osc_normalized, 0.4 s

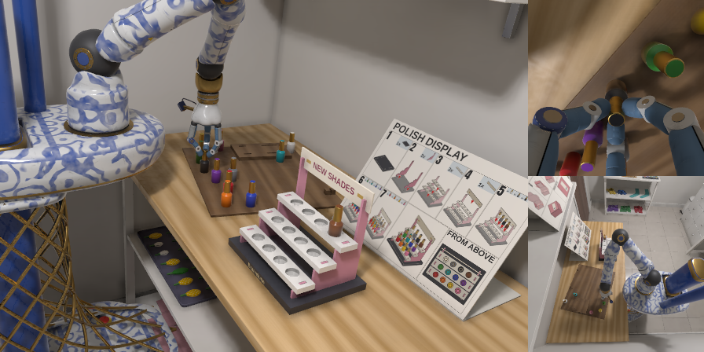R 367 47 74, 0 0 -100, 100 -1 0, 14, tips 0 -15 147, 14 8 147, -12 7 147. Base. Camera -201 -1143 626, 50 76 -42, 86 -51 10

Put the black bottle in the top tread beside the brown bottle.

[0.000, -0.013, 0.080, 0.000, 0.000, 0.000, 1.00, 0.000, 0.091, -0.063, -0.126, -0.074, -0.096, 0.134, -0.082, -0.103, 0.000, 0.000, 0.000]
